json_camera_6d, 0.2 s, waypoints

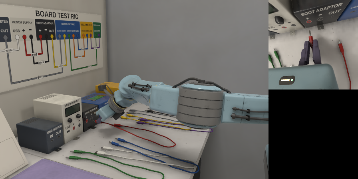R -128 117 917, -63 62 46, 42 -22 88, 9. Base. Camera 393, 0 -97 -24
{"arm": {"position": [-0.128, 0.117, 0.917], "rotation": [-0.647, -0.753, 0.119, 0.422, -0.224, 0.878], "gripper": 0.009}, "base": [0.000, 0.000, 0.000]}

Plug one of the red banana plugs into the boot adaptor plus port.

{"arm": {"position": [-0.132, 0.122, 0.919], "rotation": [-0.645, -0.755, 0.121, 0.424, -0.222, 0.878], "gripper": 0.000}, "base": [0.000, 0.000, 0.000]}
